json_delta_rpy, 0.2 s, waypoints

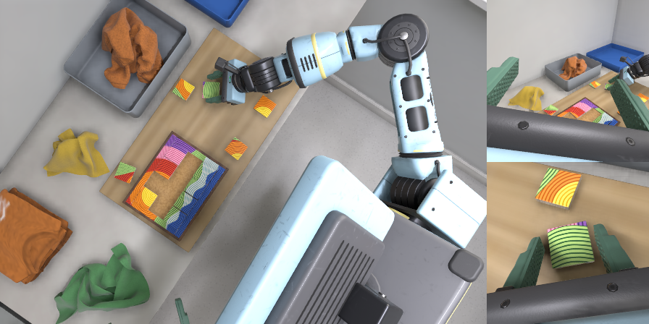R 649 -222 38, 60 38 -71, 54 -84 0, 60. L 419 242 399, 79 -61 -7, -61 -75 -25, 110. Base. Camera 417 -47 993, 3 -6 -100, -82 -58 1

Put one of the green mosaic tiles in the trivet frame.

{"right": {"position": {"x": -0.3, "y": 0.4, "z": -3.8}, "rotation": {"roll": 0.0, "pitch": -0.2, "yaw": -0.1}}, "left": {"position": {"x": -0.3, "y": -0.1, "z": 0.6}}, "base": {"forward": 0.0, "left": -0.1, "turn_left": 0.0}}
